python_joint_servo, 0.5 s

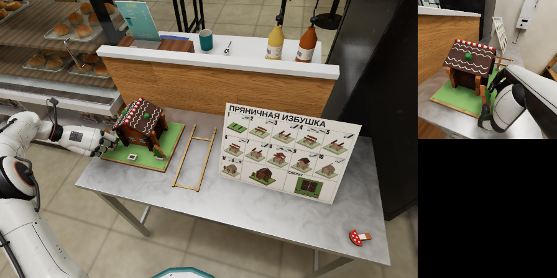R joints -33 51 68 -73 101 132, 711 201 68, 42 -16 -89, -32 -95 2, 22, tips 23 36 154, 24 96 156, 9 64 91, -14 60 80, -31 58 73. Torso joints 528. Base. Camera 95 -279 837, 60 5 -80, -3 -100 -9
arm.servo_j([-0.581, 0.885, 1.181, -1.272, 1.767, 2.311])
arm.gripper.move(0.022)
arm.move_thumb(0.023, 0.036, 0.154)
arm.move_index(0.024, 0.096, 0.156)
arm.move_middle(0.009, 0.064, 0.091)
arm.move_ring(-0.014, 0.060, 0.080)
arm.move_little(-0.031, 0.058, 0.073)
torso.move(0.528)
base.move(0.000, 0.000, 0.000)

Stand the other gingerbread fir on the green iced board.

arm.servo_j([-0.586, 0.889, 1.196, -1.273, 1.739, 2.356])
arm.gripper.move(0.007)
arm.move_thumb(0.024, 0.040, 0.153)
arm.move_index(0.025, 0.093, 0.155)
arm.move_ring(-0.015, 0.061, 0.080)
arm.move_little(-0.031, 0.059, 0.073)
